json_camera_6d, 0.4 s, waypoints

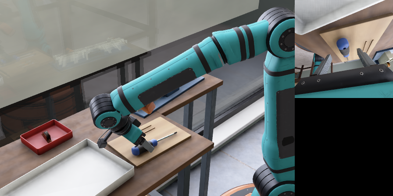R -19 151 1258, 47 50 73, -65 -37 66, 80. Camera 817, -1 -86 -50
{"arm": {"position": [-0.019, 0.151, 1.258], "rotation": [-0.600, 0.785, -0.151, -0.650, -0.369, 0.664], "gripper": 0.080}}

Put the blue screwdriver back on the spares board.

{"arm": {"position": [-0.040, 0.076, 1.195], "rotation": [-0.749, 0.449, -0.487, -0.652, -0.371, 0.661], "gripper": 0.110}}
